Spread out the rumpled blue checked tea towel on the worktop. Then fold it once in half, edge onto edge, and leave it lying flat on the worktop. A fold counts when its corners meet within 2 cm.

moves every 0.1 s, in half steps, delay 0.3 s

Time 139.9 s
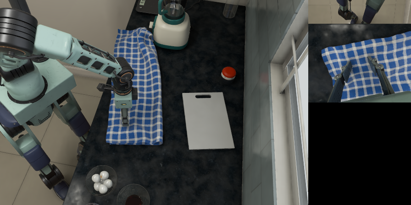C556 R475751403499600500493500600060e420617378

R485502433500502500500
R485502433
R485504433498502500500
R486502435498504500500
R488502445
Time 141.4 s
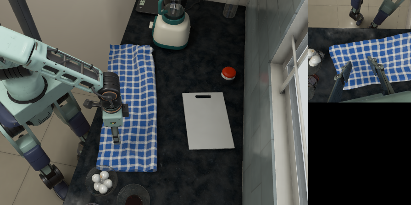C556 R469735381500600500486500599060e399611375

R512496593504464500500
R510496594504464500500
R510498594504464498500
R510498592504464498500
R510496594504464498500e544514503
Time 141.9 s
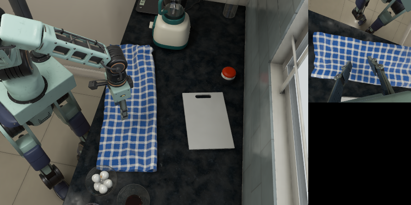C556 R472732406500600502453498588060e406611379

R510498594504464498500e546518505
R510498592504464498470e547516513
R508498592504466498500e549516517
R506498592504466498500
R508498592504464498500
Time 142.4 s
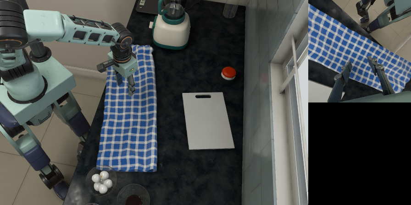C556 R475731431500600505426497567060e419615382

R506500594504464496500
R506500594504464496500
R506498592504466496500
R506500588504468496500
R503500578504470498500e544528531
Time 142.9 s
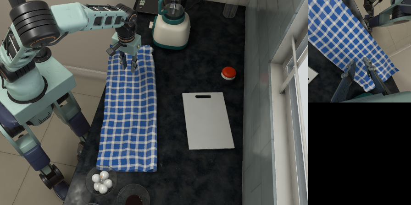C556 R477731457501600507407498538030e434620390

R502500558504476498500e534524522
R503500540504486498500e519514517
R503498520502494498500
R500500506
hold
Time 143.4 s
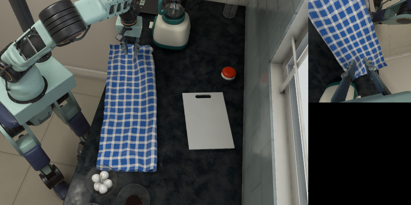C556 R479731478501600510401499512030e444626399

hold
R495508510502498500470
R490518525504494500500
R483530543506492498500
R476540556508492497500
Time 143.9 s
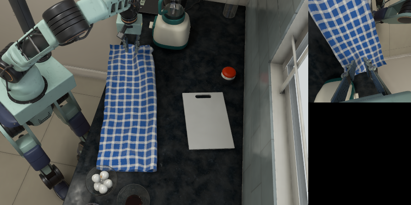C556 R479731479501599510400500510030e444626400

R476548556508492497500
R481552545506492498500
R490550527e525526520
R495546510502498500500e523526511
R500536500e512516505
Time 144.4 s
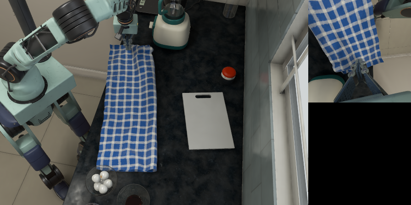C556 R474741492502599516400501502000e450631408

R502524498
R508510499
R516498499500500500517
R520498499
R520498499500500500534
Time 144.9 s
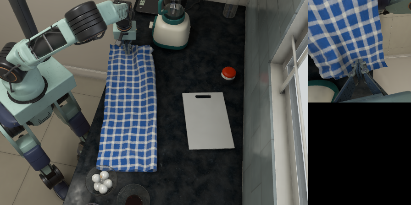C556 R473751494502599517400502501000e454636410

R520500501
R520504501500500500529
R520504501
R520508501500500500529
R518508501
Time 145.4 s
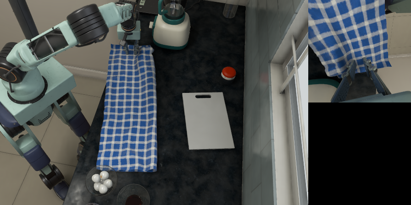C556 R478750494501599517400501501036e456638410

R520510501500500498526
R520512501
R520514501500502500526
R514510501
R506506500502500498500
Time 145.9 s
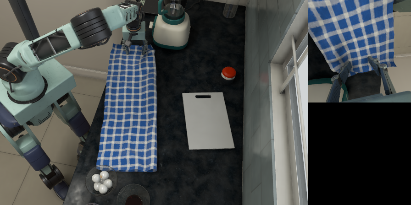C556 R484751494501599517400501500080e457640410

hold
R502502500
R512502497500502500500
R522502493500506500500
R535502488500508500500
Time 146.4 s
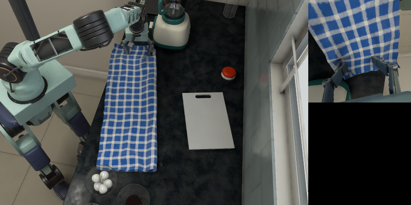C556 R486752494501598518400501501100e458642410

R547504483498510498500
R557504482500514498500
R557504482500514498500
R553504480500512498500e510516493
R545504485500510498500e508514495
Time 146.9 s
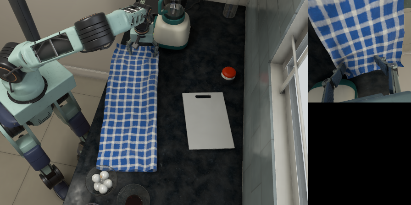C556 R494752492502598517400501508103e459644409

R533504488500508498500e504508500
R524502492e502502500
R514488495498502498500e498496498
R506470496498502498500
R498442496
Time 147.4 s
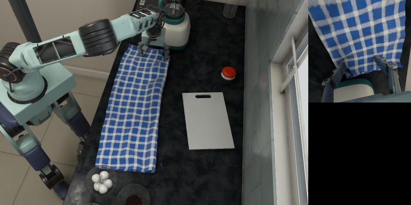C556 R505752488503598517402500517103e461647408

R493424492498500500500
R481424483496500502500
R466436476496500502500
R466452476
R475472484498500502500
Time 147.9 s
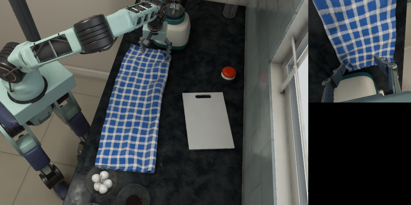C556 R505739486504599516402501518103e456639406

R487488493
hold
hold
R500502500
hold
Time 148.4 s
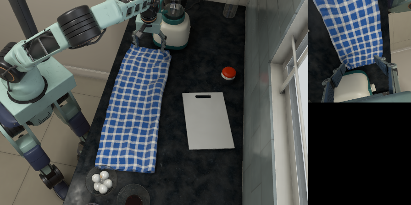C556 R499729482503599514402500519103e451633403

hold
R496502502500504500460
R492504507498510502460
R489504511496516504460e503500514
R485506515496522504460e501496520
R481510517496528504460e498492526
R477512520494532504460e496490530
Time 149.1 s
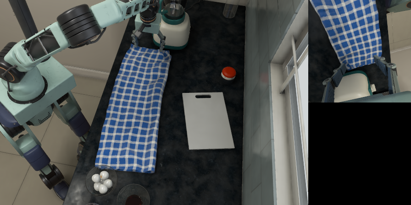C556 R497730483502599513403499524090e451632404

R477510520494532504460e496490532
R477510520494532502460e494490532
R477510520494532502473
R477510520496532502500
R479512519496532502500
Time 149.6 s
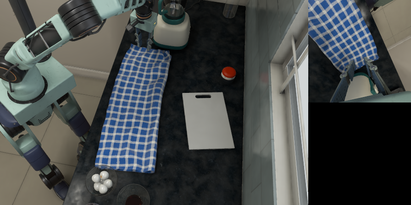C556 R492733488501600508413497550020e450630413

R479512519494532504500
R481510519494530502500
R483508515496526500500
R485504511498518500500
R490504507498512502500
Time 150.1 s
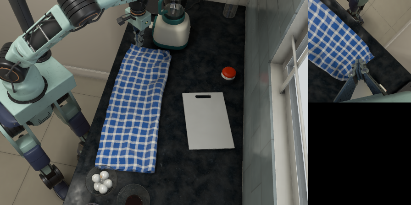C556 R486736493500600502433499574000e449628422

R496502504498506502500
hold
hold
hold
R498504498500504500500
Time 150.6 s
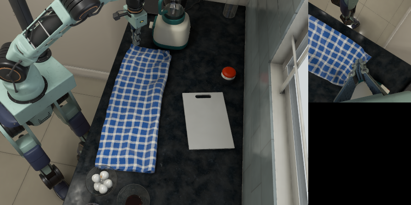C556 R483737495500600500443500582000e448628425

R496506494500510500500
R495510490502518500500
R493512488502522500500
R493516488502522500500
R493520490502522500500
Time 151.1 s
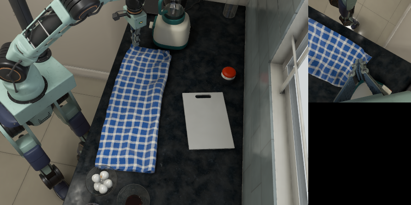C556 R483738494500600500450500586000e447627425

R495532490500514500500
R498542494e516518503
R498540498
R498532500
R498524500
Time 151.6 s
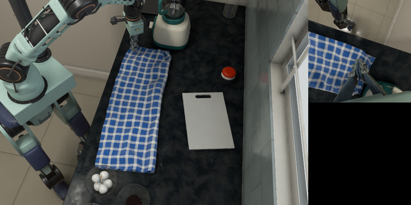C556 R481746492500600501463499593000e448628425

R500518500
R500508504
R497502508500502500511
R495502512
R495500512500500500522
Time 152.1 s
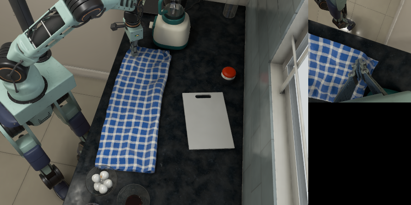C556 R481751492500600501463499593000e450631426

R495500512
R495502512500500502518
R495504512
R495504512500500500516
R495504512
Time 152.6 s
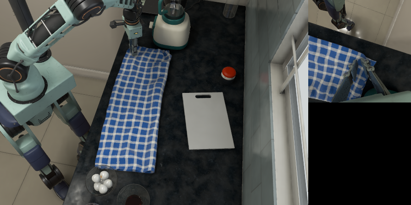C556 R480751495500600501463499593026e450631428

R495506510500500500515
R496506506
hold
hold
R498502502
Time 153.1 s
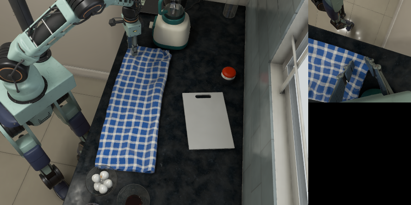C556 R479751498500600501464499593053e450631431

R498490502502498500500
R500474500
R504452494500498500500
R507438485498496500500
R518444471498494500500
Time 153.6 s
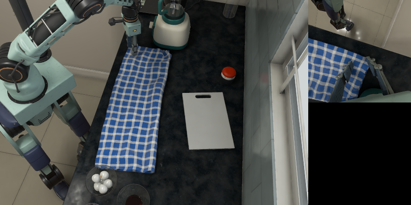C556 R478748498500600502463499593054e449630430

R527460456
R525474458500498500500e496492464
R516486471500498500500
R507494485498498500500
hold
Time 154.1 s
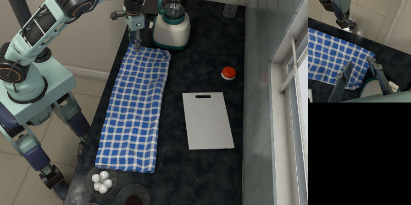C556 R483735489501600501459499591054e445624421

hold
hold
R495508512500502500488
R488514529
R479522548500504500500
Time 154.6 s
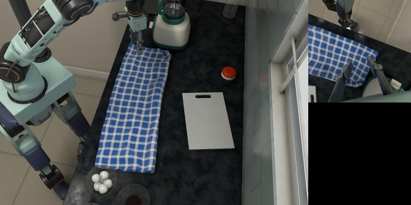C556 R484734488501600500459500591054e445624420

R474530558498506500500
R477540548
R486546533500502500500
R493542515
R498534504
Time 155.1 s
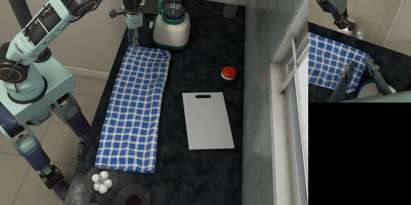C556 R479742499500600499462501592042e448628430

R500528500
R500520500
R500510496
R502506494500500500495
R503506492
